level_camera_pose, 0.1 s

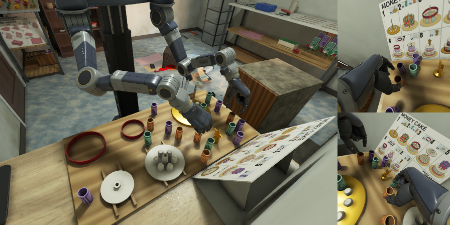R 154 498 448, 16 96 21, 88 -4 -48, 29, tips 15 17 124, 15 77 126, 6 43 74, -10 40 66, -22 39 59. L 334 493 568, -9 97 -24, -88 4 48, 29, tips 15 -16 124, 15 -77 125, 7 -44 75, -10 -40 66, -21 -39 60. Base. Camera 607, 3 69 73, 100 -5 0
R538624362516596521588496452029t500500500i500500500m500500500r500500500l500500500 L583623392491597476412504548029t500500500i500500500m500500500r500500500l500500500 B500500500

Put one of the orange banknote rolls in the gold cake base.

R539627362516596521588496452022t500504499i500495500 L584623392491597476412504548030
